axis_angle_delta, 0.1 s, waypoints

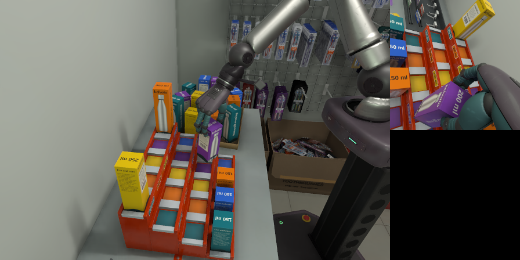R 552 -61 238, 4 -7 -100, 85 52 -1, 47, tips 15 14 125, 24 76 126, 6 77 125, -10 42 56, -22 42 51. Base. Camera 731 596 721, -16 -80 -59, -98 18 1

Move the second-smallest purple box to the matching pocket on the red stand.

position: 0.2 0.0 -0.7; rotation: 0.01 -0.03 1.00 12.0; gripper: 3.3; thumb: 0.1 2.0 -0.3; index: -0.1 -1.1 -0.2; middle: 0.0 -1.0 -0.3; ring: 0.0 0.0 0.0; little: 0.1 -0.1 0.1
base: 0.0 0.0 0.0
